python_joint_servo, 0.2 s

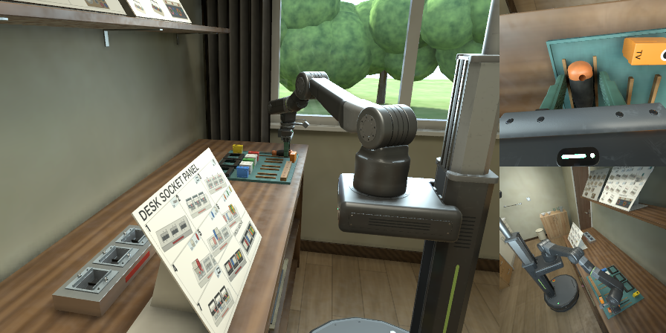R joints 59 88 16 0 76 -58, 403 -690 28, 0 0 -100, 1 100 0, 48. Torso joints 520. Base. Camera 216 1050 541, 20 -93 -32, -98 -21 0
arm.servo_j([1.025, 1.530, 0.280, 0.004, 1.330, -1.016])
arm.gripper.move(0.048)
torso.move(0.520)
base.move(0.000, 0.000, 0.000)

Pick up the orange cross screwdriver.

arm.servo_j([1.026, 1.534, 0.271, 0.004, 1.336, -1.016])
arm.gripper.move(0.045)
